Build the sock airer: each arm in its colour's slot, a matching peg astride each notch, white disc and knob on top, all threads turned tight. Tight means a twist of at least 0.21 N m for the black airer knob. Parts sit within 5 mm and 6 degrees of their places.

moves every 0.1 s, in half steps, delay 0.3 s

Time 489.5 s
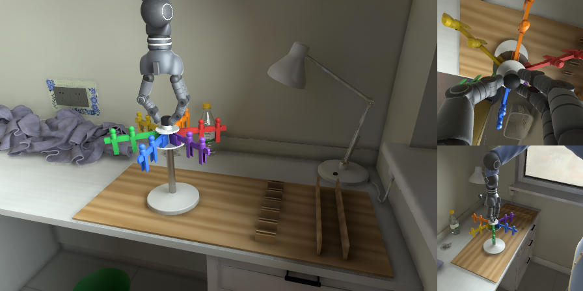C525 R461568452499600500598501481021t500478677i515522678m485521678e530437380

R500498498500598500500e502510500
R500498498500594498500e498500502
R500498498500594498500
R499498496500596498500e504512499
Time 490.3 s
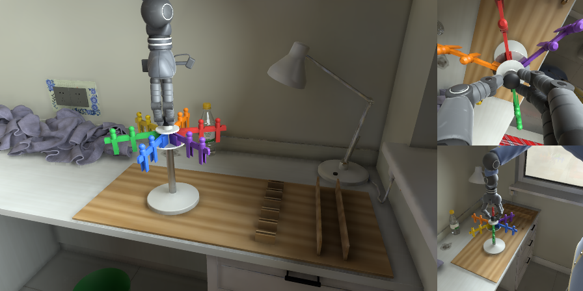C525 R462568452500600500487500401021t500477677i515522678m485521678e532443379

R499500494500600500500
R497500495498598500500e504518499
R497498495498598500500
R497498495500598500500
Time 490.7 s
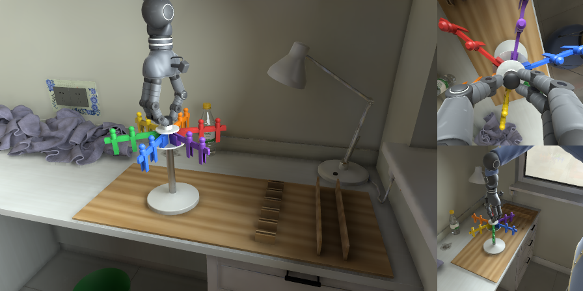C525 R462568452499600501430500429021t500477677i515521677m485521677e533445378

R497498495500600500500e503516497
R497500495498600500500
R495498495498598500500
R495498495500600500500e502518500
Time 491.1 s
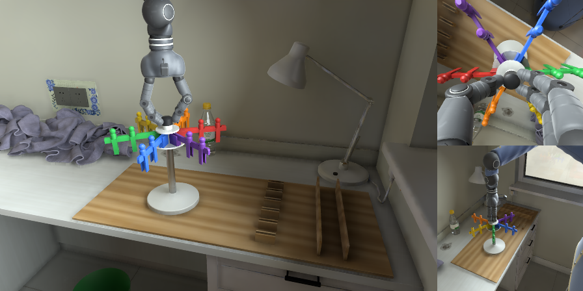C525 R463568452499600500400499493021t500477677i515521677m485521677e534449378

R495500495500598500500
R493498495500598500500e503512497
R493498495500600500500
R493498497500600500500
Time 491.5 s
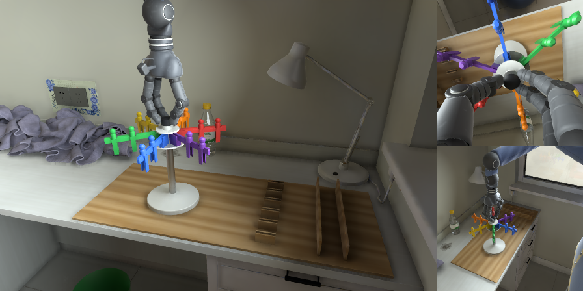C525 R463568451500600500421500562021t500478677i515522678m485521678e535452377

R493498497500598500500e502514500
R493498497500584500500e495476503
R495498497500566500500e491460504
R496498499500538500500
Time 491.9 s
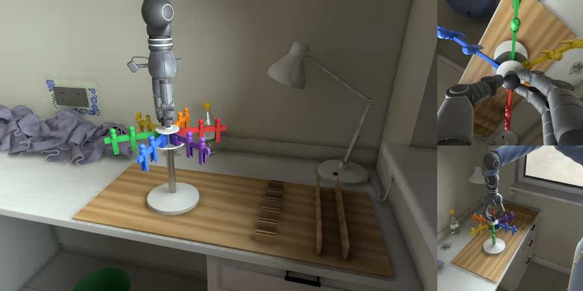C525 R462568451499600500491500600021t500478677i515522678m485521678e535455377

hold
hold
hold
Rt500506498i500496499m500495499
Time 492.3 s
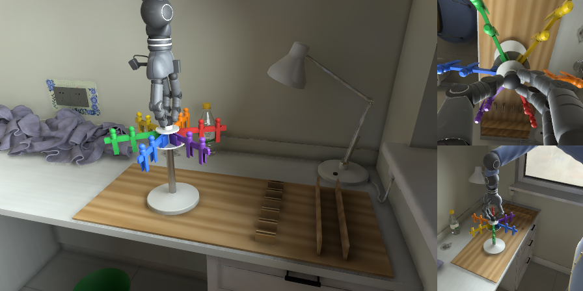C525 R462568451499600500523501597021t500478676i515522678m485521678e534449378

Rt500501500i500499500m500500501
Rt500499500i500501500m500502500
Rt500497500i500503500m500503500
Rt500496500i500504500m500504500
Rm500503500
Rt500497500i500501500
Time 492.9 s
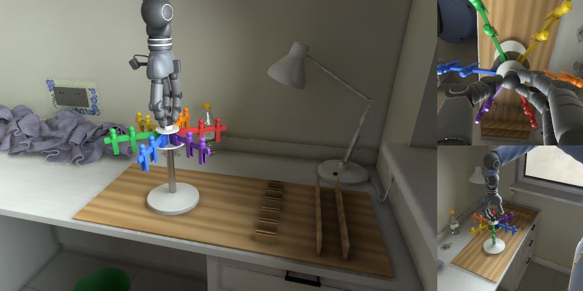C525 R462568451499600500522501597024t500476677i515523678m485523678e534449378

hold
R497496497500488500500i500501500m500501500
R498496498500464500500
R498496498500438500500e498492500
R498496498500418500500
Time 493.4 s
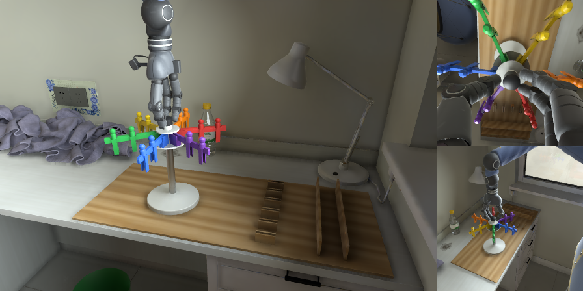C525 R462568451499600500521501598032t500472677i515526678m485526678e534449378

R498496498500406500500e498490500
R500498498500402500500
R500496500500402500500e496486501
R500496500502402500500
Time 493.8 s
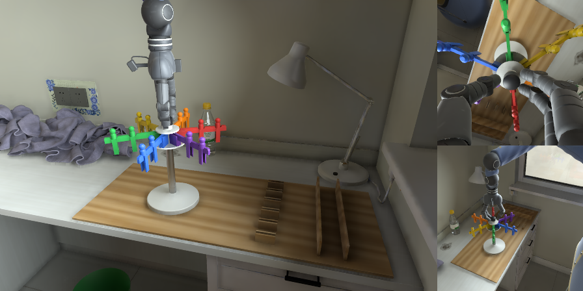C525 R462568451499600499482500598033t500471677i515527678m485527678e534448378

R498496500502400500500e496484501
R498498498500402500500
R498496500500402500500
R498498500500402500500e493484504
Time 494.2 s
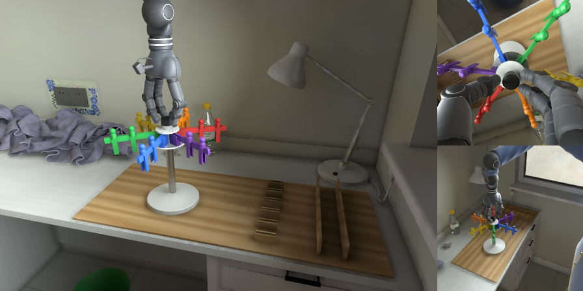C525 R462568451499600500421500561033t500471677i515527678m485527678e533444378

R496496501500402500500
R496496501500402500500
R496496499500400500500e495488503
R498496498502402500500
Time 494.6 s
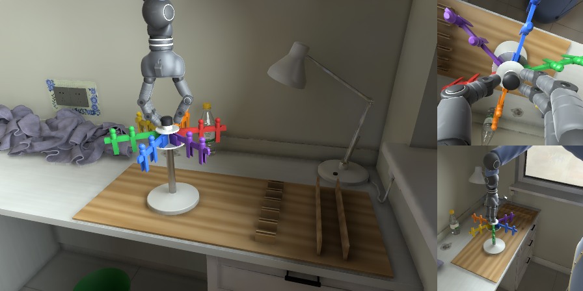C525 R463568451499600499400499494033t500471677i515527678m485527678e532441379

R496496499502402500500e494486501
R496496499500402500500
R496498499500402500500e491484506
R496498499500402500500
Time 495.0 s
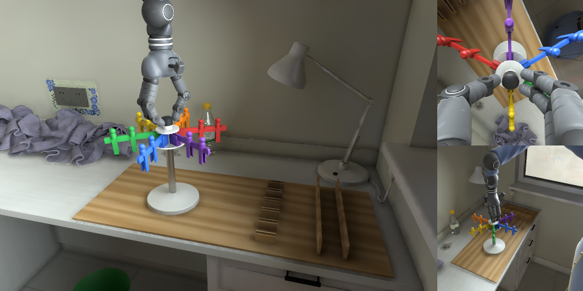C525 R462568452500600500429499429033t500471677i515527678m485527678e530437380

R496496499502402500500
R496496499502402500500e492486502
R495496497500402500500
R495498497500400500500e491482504
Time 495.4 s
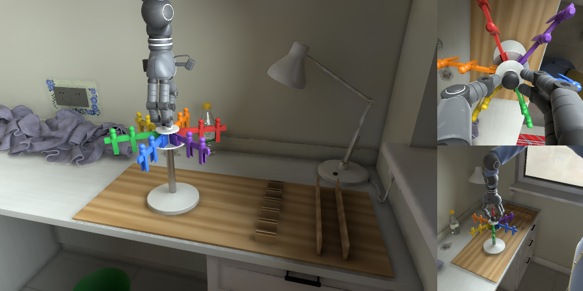C525 R462568452499600499494499400033t500471677i515527678m485527678e528433381

R495496497500402500500
R497496497500402500500
R497498497500402500500e492484502
R497498497500402500500
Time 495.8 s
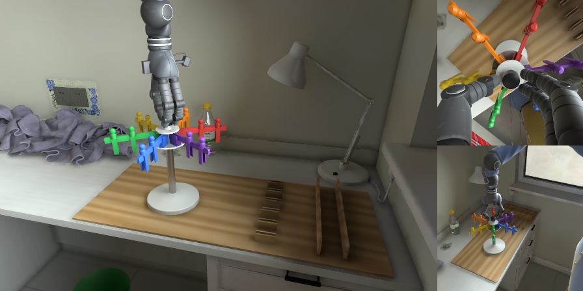C525 R462568452499600500562500421033t500471677i515527678m485527678e526429381

R496496499500406500500
R497496497500420500500e515526495
R498496498500438500500t500506500i500495500m500495500e532556487
R501500496500466500500
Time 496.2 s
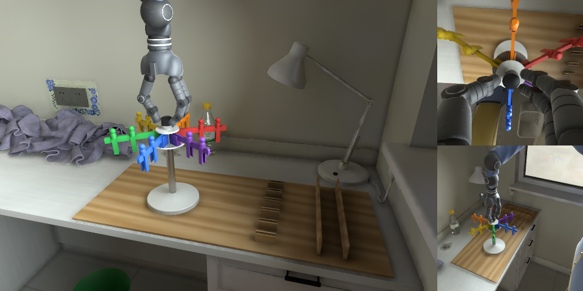C525 R461568451499600500598501482033t500471677i515527678m485527678e524425382

Rt500506500i500495500m500495500
Rt500501500i500495500m500495500
Ri500499500m500495500
R496496499t500503499m500499500
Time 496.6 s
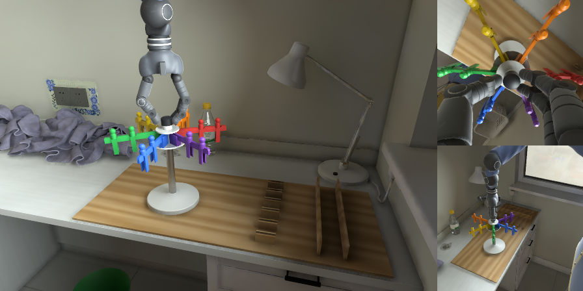C525 R462568451499600500596501527026t500475677i515524678m485524678e527431381

Rt500511496i500493497m500494497
Rt500517493i500487495m500489495
R498498498500506500500t500515494i500488496m500489496e509518496
R496496499500526500500t500514495e523548491
R498496498500550500500
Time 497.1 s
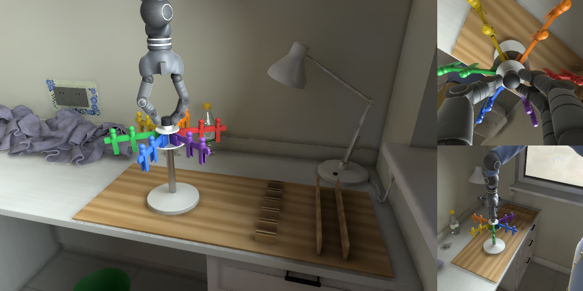C525 R462568451499600500596501527023t500477677i515523678m485521678e527431381

R498498500500576500500t500515495i500488496m500489496
R498498500500592498500t500518493i500486495m500487495
R498498500500596498500t500520492i500485495m500486495e508520498
R498500500500596500500
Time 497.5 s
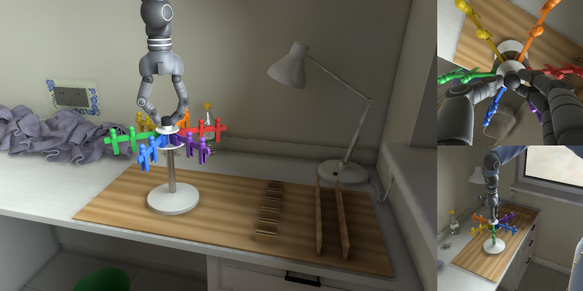C525 R461568451499600500600501509021t500478676i515522678m485520678e530437380

R498500498502596500500e505516497
R500500498500596500500e500506500
R500500498500596500500e500504500
R500500498500596498500
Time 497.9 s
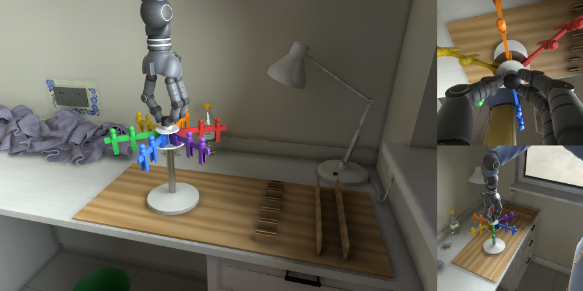C525 R461568452499600500583500444020t500478676i515522678m485520678e531441380

R499500496500596498500
R499500496500598500500e507520496
R499500496500598500500
R499500496500598500500
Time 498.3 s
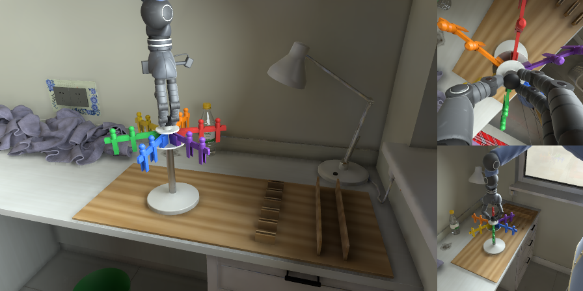C525 R462569452500600500526500404020t500478676i515522678m485520678e531442380

R499500494500596500500e505520497
R499500494500598500500
R499500494500598500500e503514497
R499500494498598500500
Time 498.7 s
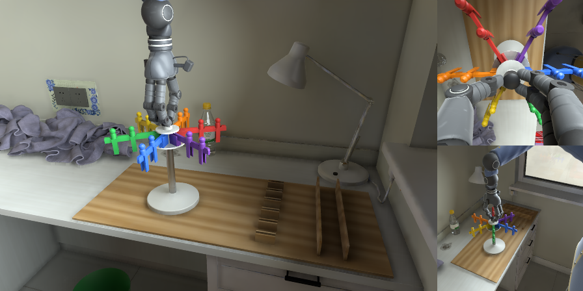C525 R462569452500600500456500410020t500478676i515521678m485520678e533446379

R497500495498596500500
R496500493500598500500e507520494
R496500493500598500500e503518497
R495500495500596500500e500504500
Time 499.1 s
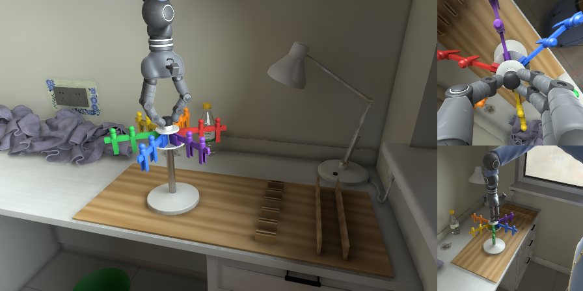C525 R463569452500600500408499461020t500478676i515521678m485520678e534448378

R495500495500586500500e493476504
R495500495500574500500e489472507
R495500495500560500500
R495500495500542500500
